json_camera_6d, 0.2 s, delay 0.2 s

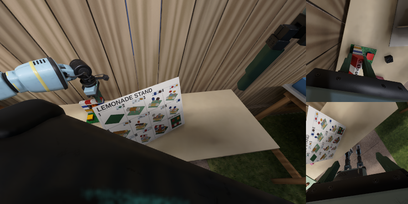R 223 -19 173, 0 62 79, 94 27 -21, 110. L -327 -22 628, 0 61 79, 20 77 -60, 31. Base. Head 20 52. Camera 1376, 0 -62 -79
{"right": {"position": [0.223, -0.019, 0.173], "rotation": [0.344, -0.738, 0.580, 0.939, 0.271, -0.212], "gripper": 0.110}, "left": {"position": [-0.327, -0.022, 0.628], "rotation": [0.980, -0.159, 0.123, 0.201, 0.775, -0.600], "gripper": 0.031}, "base": [0.000, 0.000, 0.000], "head": [0.351, 0.906]}

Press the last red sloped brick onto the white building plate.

{"right": {"position": [0.223, -0.019, 0.173], "rotation": [0.344, -0.738, 0.580, 0.939, 0.271, -0.212], "gripper": 0.110}, "left": {"position": [-0.327, -0.017, 0.634], "rotation": [0.980, -0.159, 0.123, 0.201, 0.775, -0.599], "gripper": 0.000}, "base": [0.000, 0.000, 0.000], "head": [0.350, 0.906]}
